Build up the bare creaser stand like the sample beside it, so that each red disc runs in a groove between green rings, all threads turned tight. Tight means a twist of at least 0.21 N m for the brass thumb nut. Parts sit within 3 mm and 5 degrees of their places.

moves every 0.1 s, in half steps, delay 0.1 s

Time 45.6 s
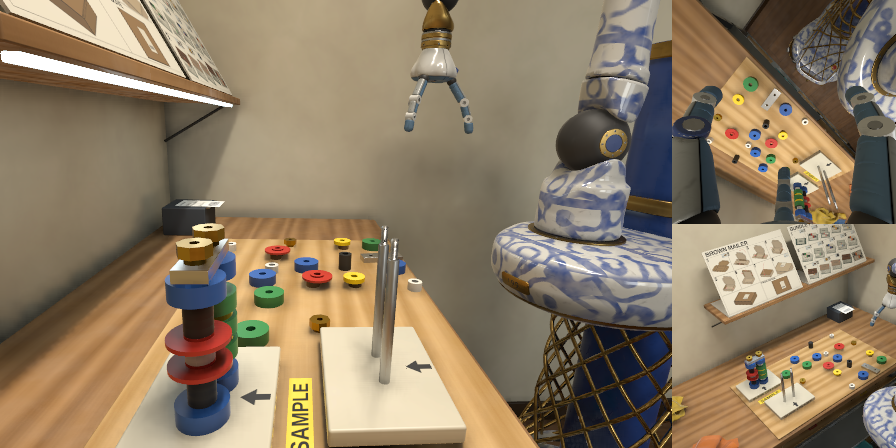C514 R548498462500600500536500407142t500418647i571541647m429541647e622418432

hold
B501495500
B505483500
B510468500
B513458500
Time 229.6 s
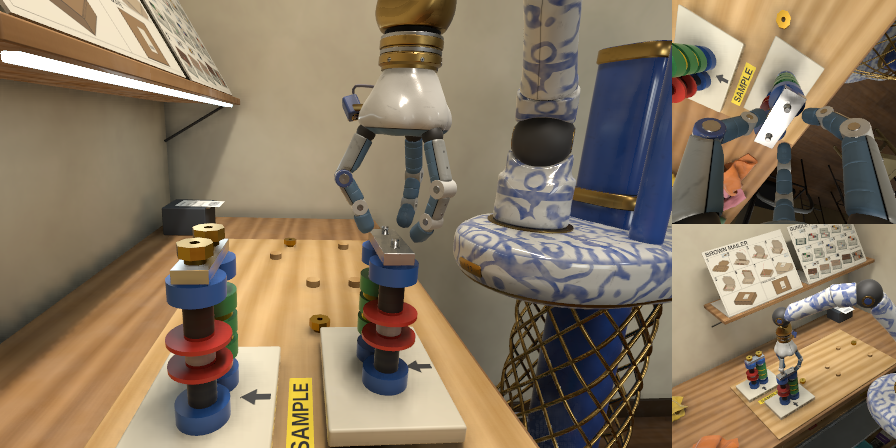C514 R517522350500600500600500507046t500469646i527516646m473516646e573434403

R466498602500520500500t500503499i496498499m504498499e501478544
R467516603501520499500t500501500i499499500m501499500
R468528602501520499500t500502499i498499499m502499499
R468536599500520500500t500505499i494497498m506496498
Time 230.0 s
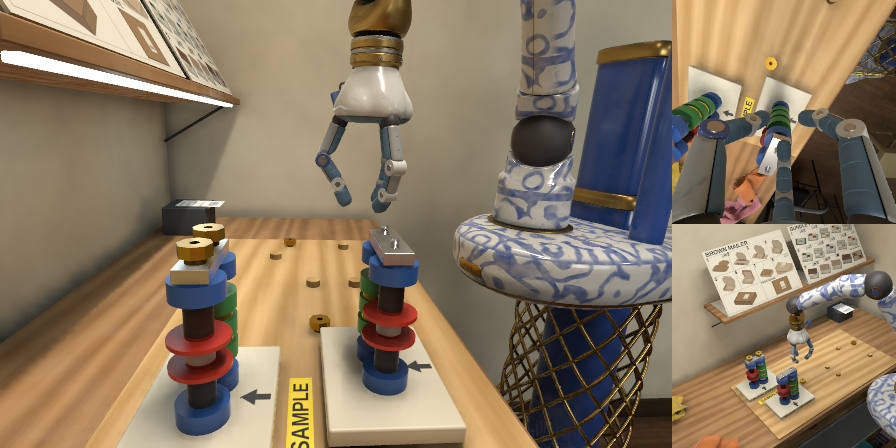C514 R510521370500600500600500493038t500473646i523514646m477514646e573429413

R467536600500520500500t500501500i499499500m501499500
R467534600500520500500t500503499i496498499m504497499
R467532600501520501500t500497501i503502501m497502501
R467530603501520501500i503502501m497502501e479504513
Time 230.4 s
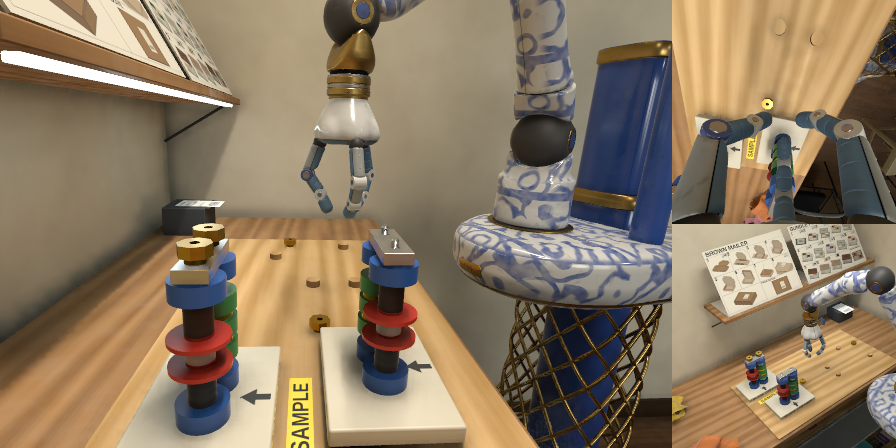C514 R503529391500600499598500479031t500476646i521512645m480512645e570428418

R467528603503520500500
R466524602503520500500
R466524602500520500500
R467524603500520500500
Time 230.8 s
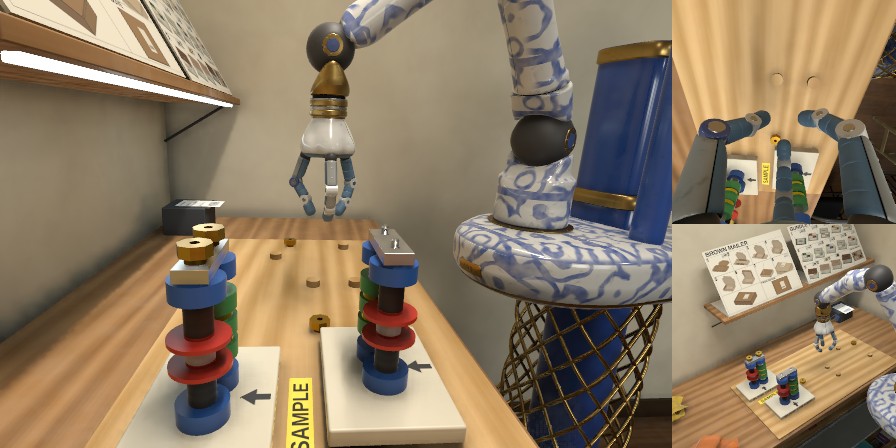C514 R496535413500600500593500464037t500474646i523514646m477513646e565429422

R466522602501518501500
R466520602501518501500
R466520602501520501500e459522521
R467524603500520500500
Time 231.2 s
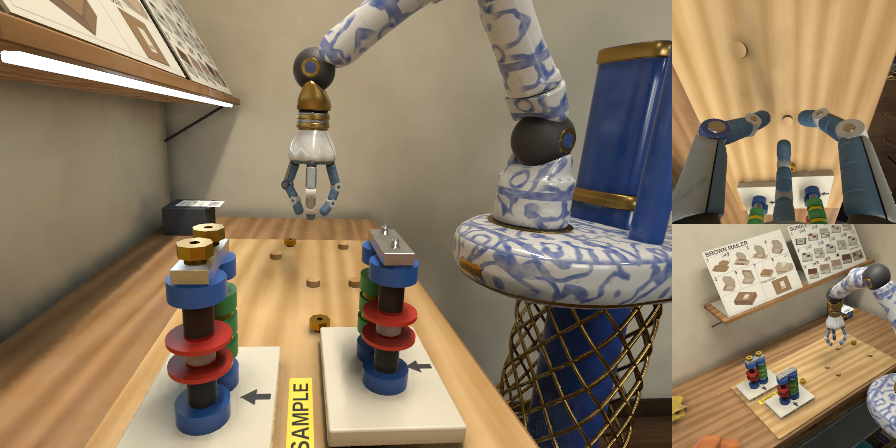C514 R489540435500600500587500451037t500474646i523514646m477513646e556432428

R466524602501520501500e453526541
R467526603501520501500e456524558
R467530600501520501500e456530561
R469538593500520500500e455536554
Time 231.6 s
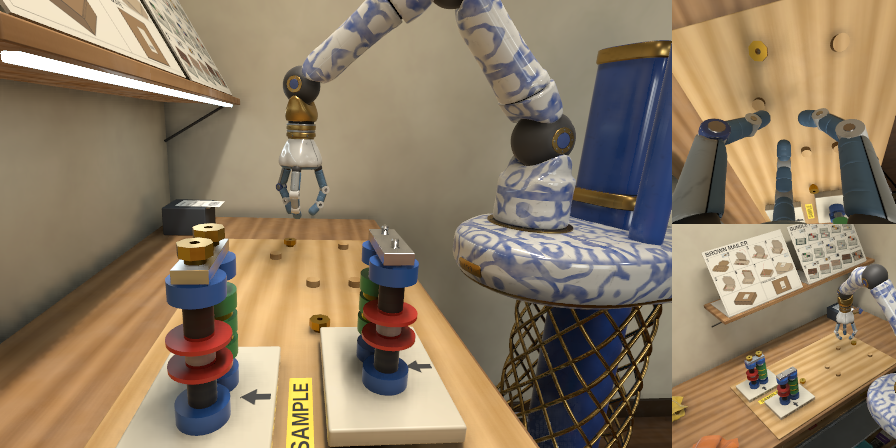C514 R481545457500600500579500439037t500474646i523514646m477513646e546438436

R473542581501516501500e460536554
R483542557501512501500
R491538531500508503500
R496526510
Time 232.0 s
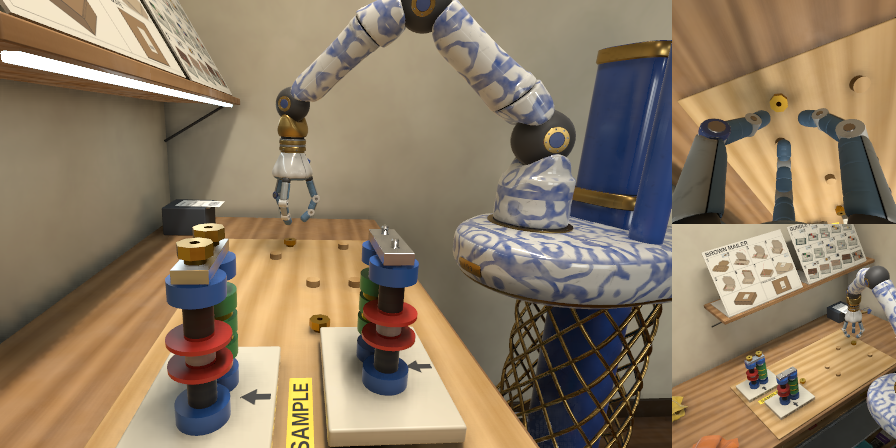C514 R476554474501600500571499430037t500474646i523514646m477513646e538446447

R499514501
hold
hold
hold
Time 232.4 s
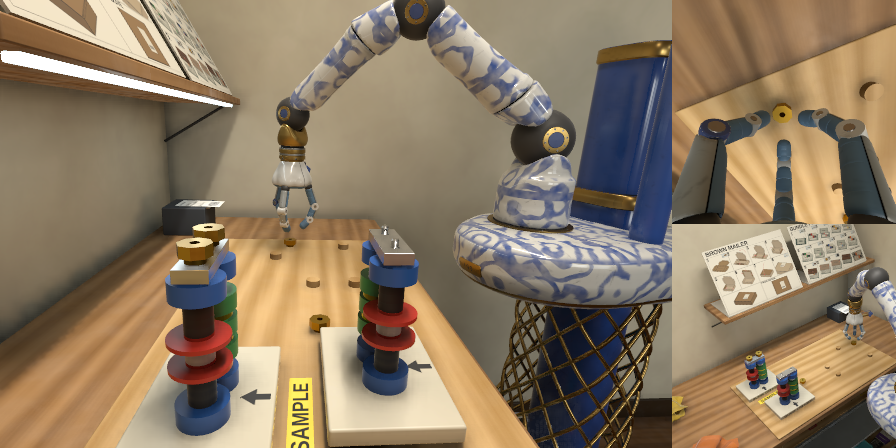C514 R475558475500600500570500429037t500474646i523514646m477513646e536447449

hold
R497510500
R494522500
R496536501
R497540500t500502500i499499500m502499500e486520517
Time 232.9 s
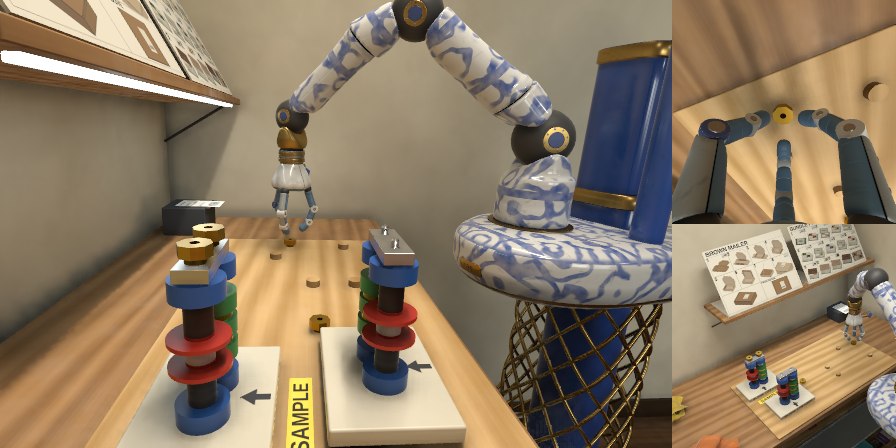C514 R474560475500600500570500429037t500474646i523514646m477513646e535449449

R500534500i498499499m502499499e489516517
R500522500t500505499i493496498m507496498e493510510
R501512499t500499500i501500500m499500500
R500504500t500503499i497498499m504498499
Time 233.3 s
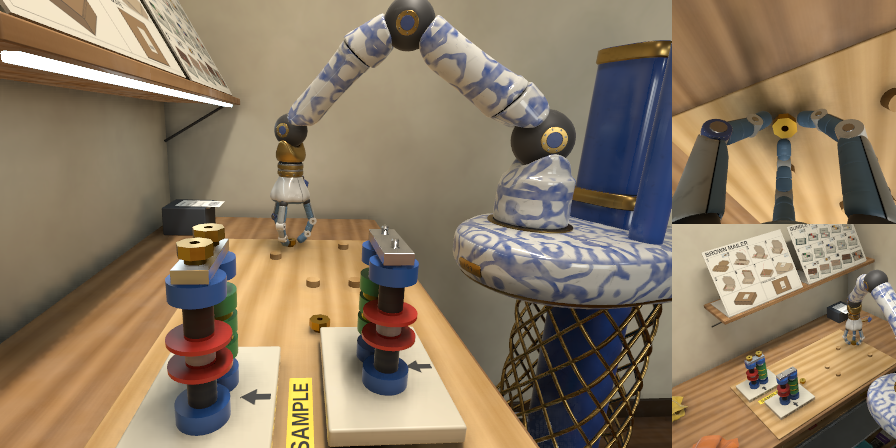C514 R474567475500600500570500429032t500476646i521512645m479512645e532452451

Rt500507497i492496497m508496497
Ri492496497m508495497
Rt500507498i492495497m508495497
hold
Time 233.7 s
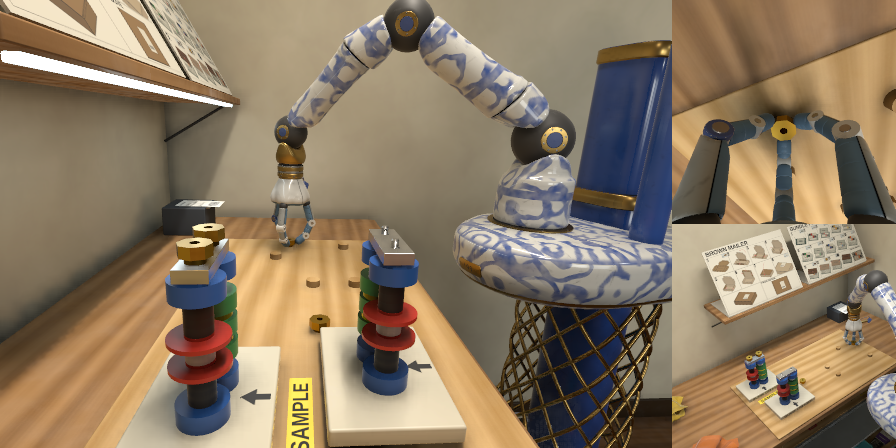C514 R474567475500600500570500429025t500479645i518511645m483510644e532452451

hold
Ri492495497
hold
Rt500507497i492495496m508495496
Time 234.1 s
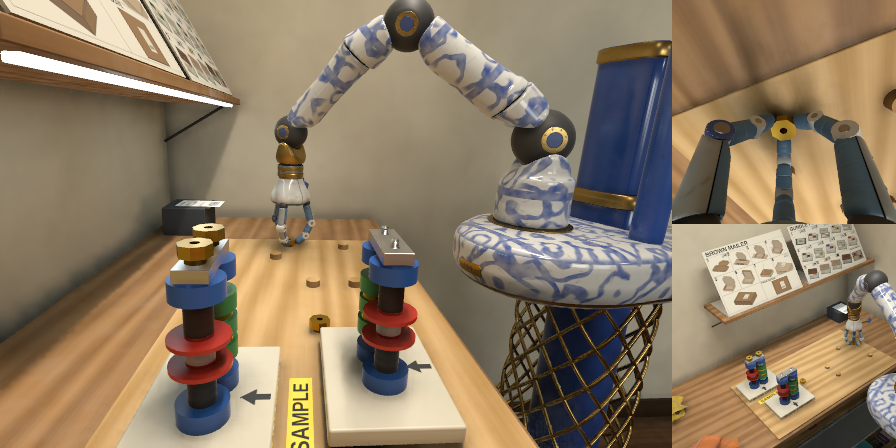C514 R474567475500600500570500429024t500479645i518510645m483510645e532452451

R500496500
R500480500i491495496
R501462499
R506446483501492499500
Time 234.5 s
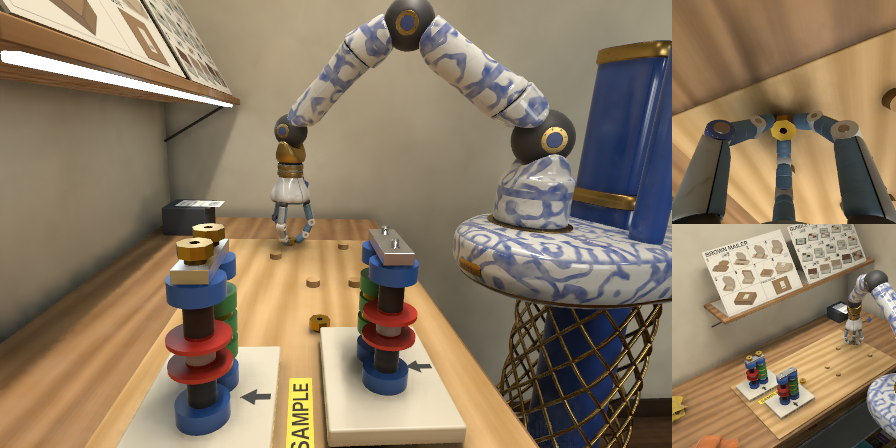C514 R474566475499600500570500429024t500480645i518510645m483510645e533452451

R511436463501484499500
R520440435500476500500
R527450417499470499500
R529456407499466499500
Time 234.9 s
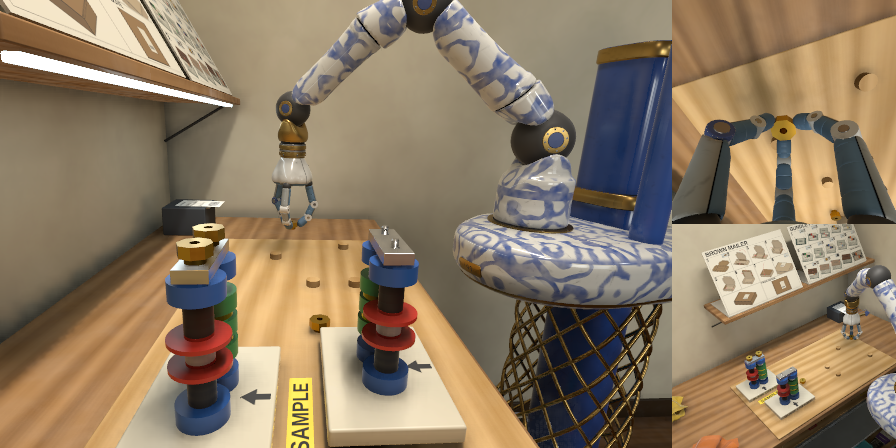C514 R477554467499600500577501437024t500480645i518510645m483510645e540443447

R529460401499466499500
R532464401500466500500e541470462
R530468403500466500500e540474463
R532466401499464499500e537476469
